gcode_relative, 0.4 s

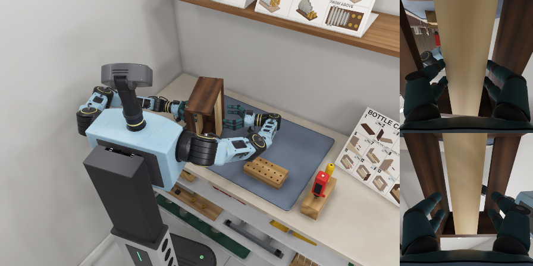R 528 -161 154, -12 99 0, -99 -12 0, 86, tips 19 -51 131, 19 51 131, -19 51 131, -19 -51 131. L 514 -6 153, 5 -100 0, 100 5 0, 62, tips 18 37 130, 19 -41 131, -19 -41 131, -19 38 131. Base. Camera -637 -592 1291, 63 32 -71, 38 -92 -8

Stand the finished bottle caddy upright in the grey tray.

T1 G91 G1 X-3.3 Y28.3 Z0.4 A0.0 B0.1 C-0.5 S86.1
T2 G91 G1 X-1.2 Y1.5 Z0.0 A0.1 B0.3 C3.0 S47.6
